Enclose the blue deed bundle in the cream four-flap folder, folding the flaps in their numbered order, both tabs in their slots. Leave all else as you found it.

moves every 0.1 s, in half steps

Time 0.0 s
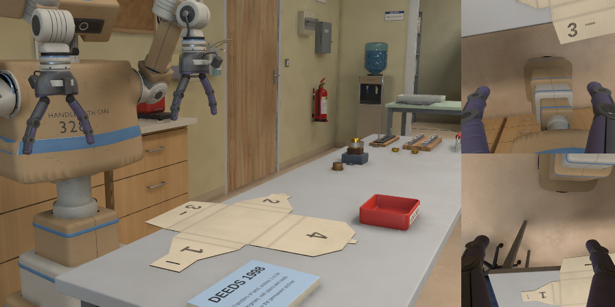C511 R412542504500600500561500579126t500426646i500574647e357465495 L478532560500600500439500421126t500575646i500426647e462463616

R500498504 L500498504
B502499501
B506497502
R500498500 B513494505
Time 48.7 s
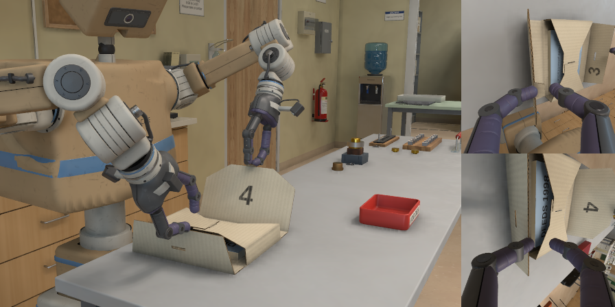C511 R483563442535571561535429562020t500487643i500523646e402513404 L512553506476587457458451424015t500523646i500492642e528487593

Rt500489504 Li500493504
R501502505501500498500t500488504 L497500498497500501500i500490504
R507504516510500494500t500487504 L485492477487500506500i500489504
R512508526520500491500t500485504 L473484456477500512500i500487504
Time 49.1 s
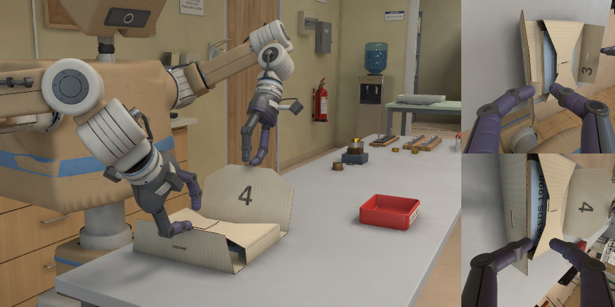C511 R484563444537567565533426558021t500485644i500523646e401514404 L510551503474583451459445427019t500523646i500488643e528489593

R517514531523500488500t500483504 L465492442472500516500i500486505
R516518533521500489500t500481505 L462504435471500518500i500485505
R515520530511500493500t500479505 L460518434472500516500i500483505
R512522526t500477505 L462528438476500513500i500480506
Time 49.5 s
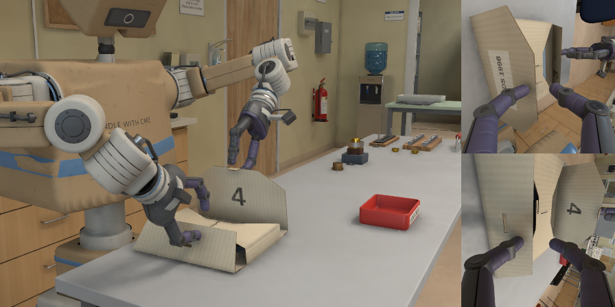C511 R487566450540557572528418549033t500473647i500523646e401519404 L503551490466571438466429438026t500523646i500481646e532498590

R508516521501500498500 L465528445479500511500i500486503
R499516509t500496501 L469528454487500506500i500493501e503538464
R491520495t500499500 L483530469493500503500i500497500e498526468
R489524484499500502500t500502500 L499534486i500501500
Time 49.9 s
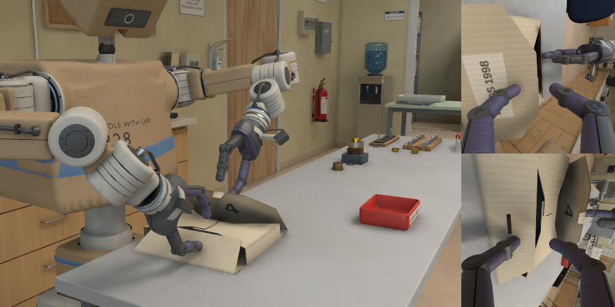C511 R487570451540556572527417549037t500469648i500523646e401521404 L498559479462562432469422446038t500523646i500469649e533507583

R490526482489500507500t500503500 L520542510501500498500i500503499
R489526484477500512500t500502500e517478499 L537552531507500497500i500504499
R489520484474500512500t500501500 L546558544514500492500i500504499
R487514483478500513500 L547560546521498489500i500503500
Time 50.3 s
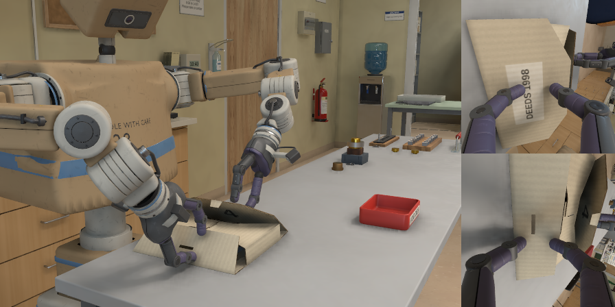C511 R485575447536567565532426559030t500476646i500523646e403518404 L505569484463567435467426442032t500523646i500475647e534511586

R490510489485500510500t500498501 L538550546518500490500i500502500
R497506498t500502500 L528540542511500493500
R502502508496500502500 L513522524
R505500512t500501500i500499501 L500508504
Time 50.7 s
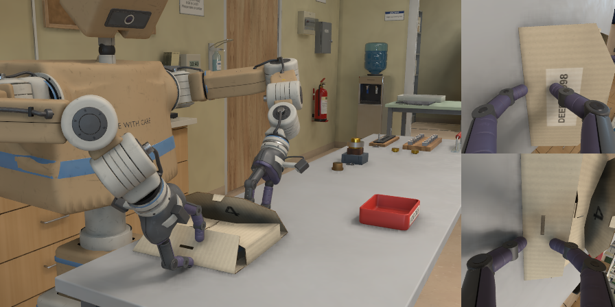C511 R485577445533573560536432564029t500477647i500522646e405517404 L511578492467574441464433436028t500523646i500479647e534511588

R505498512t500500499 L494502494i500499500
R503498511t500500499 L492500493i500498500
R504498509
Rt500501500i500502501 L495500497500500500500i500498501
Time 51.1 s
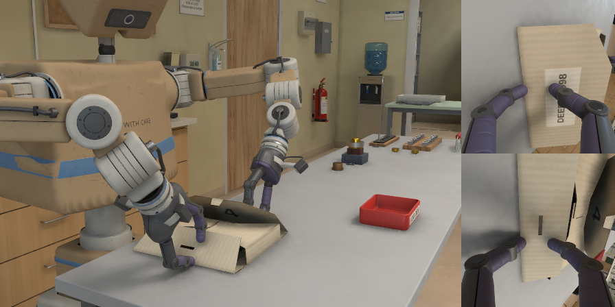C511 R485577446533573559536432564028t500476646i500520646e406517404 L511578491468575442464433435028t500522646i500478646e534511587

Ri500503501 Lt500501500i500498501
Rt500502500i500504501
R500496507
R503486511i500504501 Lt500502500i500498501
R506476513t500503500i500504501
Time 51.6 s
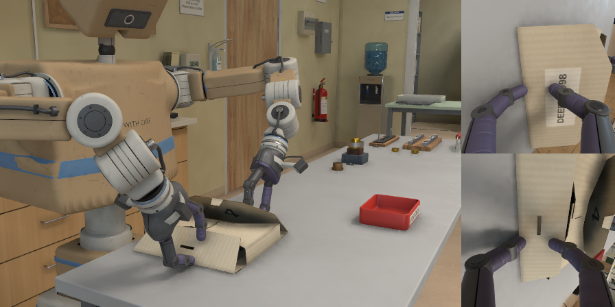C511 R485576447533574559536432564031t500475646i500522647e406516404 L511578491468575442463434435028t500522646i500478646e534511587

R506474513
R505476512t500507499
R505480512501500498500t500508499 Lt500502501
R507482516t500509498 Li500497502
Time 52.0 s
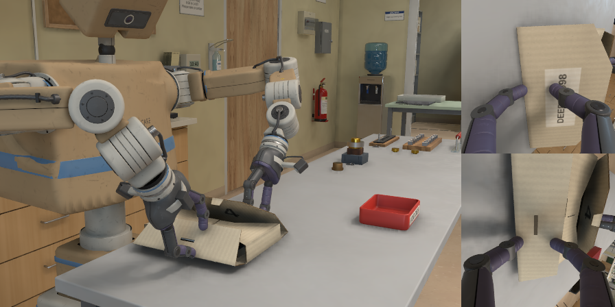C511 R486573447533574559537433564035t500472647i500524647e406515404 L511578491468575442464434434028t500523645i500478646e534511587

R509486520t500511498i500501500
R510488522
R512492523t500513497
R512496523t500511497i500499499
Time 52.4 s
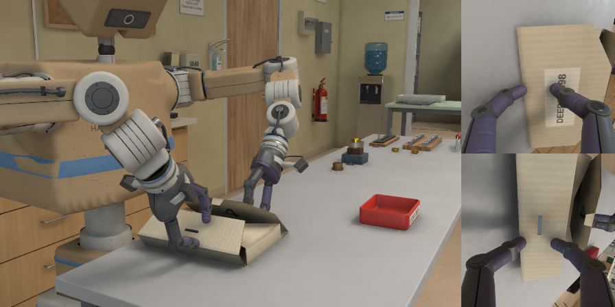C511 R487570450533574559537433564032t500476646i500524647e408514405 L511577491468575442464434434030t500524646i500477647e534510587

R510500522t500507498i500498499
hold
R488498481t500500501i500499500 L496502500t500500501
R472498453t500498501
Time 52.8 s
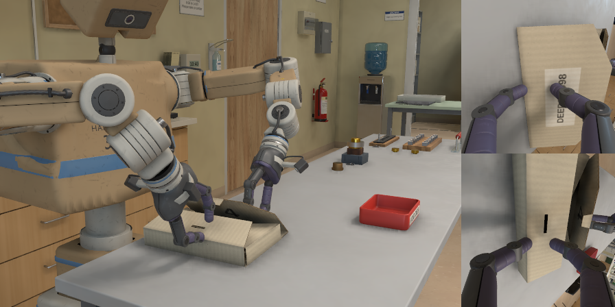C511 R488571452533574559536432564022t500484644i500523646e408515404 L511577491468575442464434435030t500524646i500478647e534511587

R472512453505500496500t500497501 L496502500
R479530469508500495500t500495501 Lt500499500
R493532491t500495501
R504522509504500498500 Lt500498499i500496501
